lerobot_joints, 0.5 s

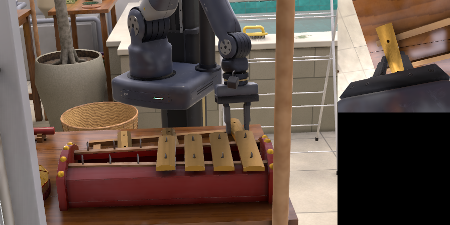R joints -63 45 98 -10 29 39, 276 390 36, 14 9 -99, 55 -83 1, 39. Torso joints 472. Base. Camera 1581 895 585, -83 -45 -34, -47 88 -5
{"j1.pos": -63.5, "j2.pos": 45.2, "j3.pos": 98.4, "j4.pos": -10.5, "j5.pos": 28.6, "j6.pos": 38.8, "grip.pos": 35, "t1.pos": 472.2, "forward.pos": 0.0, "left.pos": 0.0, "turn_left.pos": 0.0}

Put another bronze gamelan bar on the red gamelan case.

{"j1.pos": -56.2, "j2.pos": 36.2, "j3.pos": 94.3, "j4.pos": -6.0, "j5.pos": 40.9, "j6.pos": 28.6, "grip.pos": 17, "t1.pos": 472.5, "forward.pos": 0.0, "left.pos": 0.0, "turn_left.pos": 0.0}
